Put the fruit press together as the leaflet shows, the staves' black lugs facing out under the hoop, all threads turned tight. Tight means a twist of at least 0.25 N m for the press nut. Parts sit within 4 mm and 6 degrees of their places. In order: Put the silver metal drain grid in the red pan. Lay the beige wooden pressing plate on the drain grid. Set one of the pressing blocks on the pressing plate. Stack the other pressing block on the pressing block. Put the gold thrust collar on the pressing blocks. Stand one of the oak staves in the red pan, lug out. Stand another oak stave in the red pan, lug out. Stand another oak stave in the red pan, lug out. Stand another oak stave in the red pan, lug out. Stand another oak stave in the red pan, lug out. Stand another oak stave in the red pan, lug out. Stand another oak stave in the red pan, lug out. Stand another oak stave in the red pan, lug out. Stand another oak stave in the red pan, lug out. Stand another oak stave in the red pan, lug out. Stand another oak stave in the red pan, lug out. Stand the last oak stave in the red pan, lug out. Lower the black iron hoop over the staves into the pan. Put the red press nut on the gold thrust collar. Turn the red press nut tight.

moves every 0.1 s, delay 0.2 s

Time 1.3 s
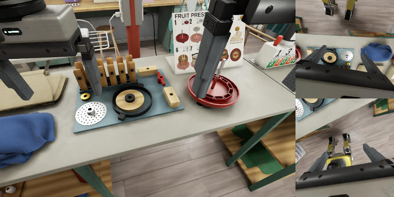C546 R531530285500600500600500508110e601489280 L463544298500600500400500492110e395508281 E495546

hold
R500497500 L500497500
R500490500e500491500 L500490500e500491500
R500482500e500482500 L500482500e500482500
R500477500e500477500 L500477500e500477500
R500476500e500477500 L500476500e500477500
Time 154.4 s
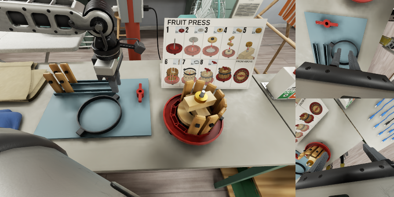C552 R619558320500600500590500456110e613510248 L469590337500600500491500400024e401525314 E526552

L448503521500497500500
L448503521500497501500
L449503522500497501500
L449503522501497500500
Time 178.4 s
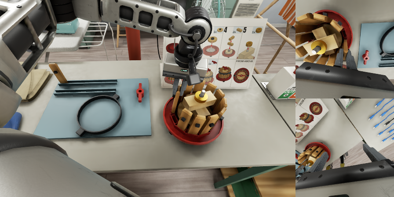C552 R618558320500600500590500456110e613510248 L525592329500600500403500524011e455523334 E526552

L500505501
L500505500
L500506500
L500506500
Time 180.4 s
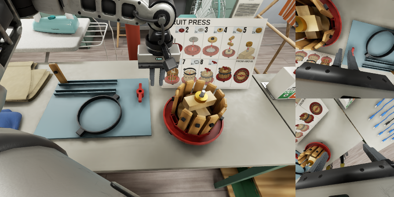C552 R618558320500600500590500456110e613510248 L501587339501600500401501489024e430520331 E526552

L437504522500473501500
L437504522500473501500
L437504522500474500500e461504472
L438503523500474500500
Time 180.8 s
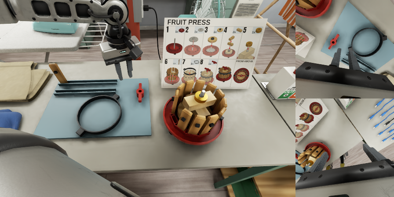C552 R618558320500600500590500456110e613510248 L474589348500600500413500451024e408523320 E526552

L438503523500474500500
L437504523500474501500
L437504523500474501500
L438503523500474501500
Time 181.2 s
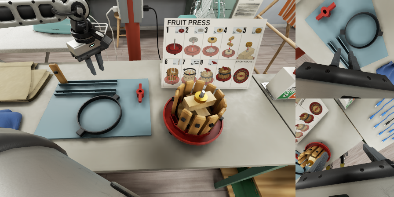C552 R618558320500600500590500456110e613510248 L447591358501600500438500421024e395526309 E526552

L438503523500473501500
L438504522500474501500
L439503522501475500500
L444503521501476500500
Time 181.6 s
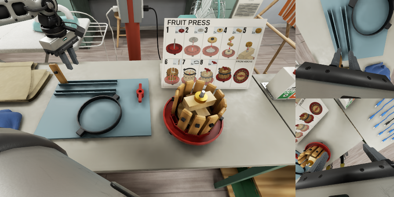C552 R618558320500600500590500456110e613510248 L420592368500600499473499404024e391528303 E526552

L456502516500481501500
L471502511500488501500
L487501506501494500500
L496500503
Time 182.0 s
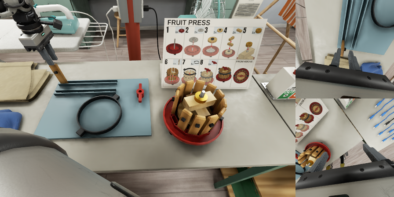C552 R618558320500600500590500456110e613510248 L401593375500600499501499400024e392528304 E526552

hold
hold
hold
hold
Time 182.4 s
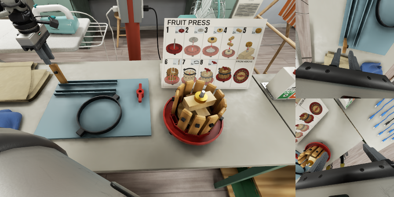C552 R619558320500600500590500456110e613510248 L399593376501600500503500400024e392528305 E526552

hold
hold
L501500500
hold
hold
